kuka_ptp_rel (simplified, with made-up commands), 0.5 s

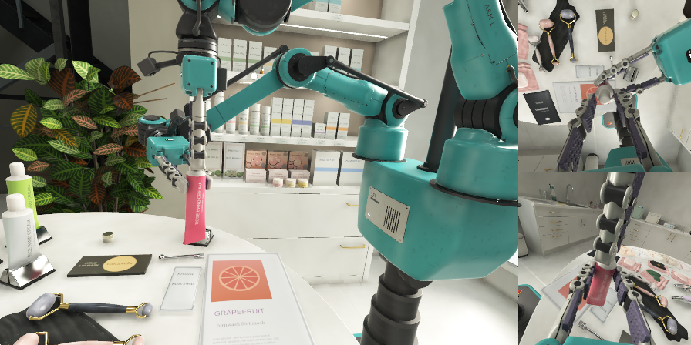R joints -9 76 124 74 109 85, 622 145 177, -46 85 -26, 88 48 0, 34. L joints -2 33 118 0 90 -168, 616 154 227, 0 0 -100, 16 -99 0, 34. Torso joints 247. Camera 586 635 320, -17 -96 -24, -99 16 7

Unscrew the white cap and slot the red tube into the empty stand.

R: GRIP(26.9)
L: PTP_REL {A1 -0.09, A2 0.01, A3 0.16, A4 0.02, A5 0.05, A6 0.09}
L: GRIP(0.5)
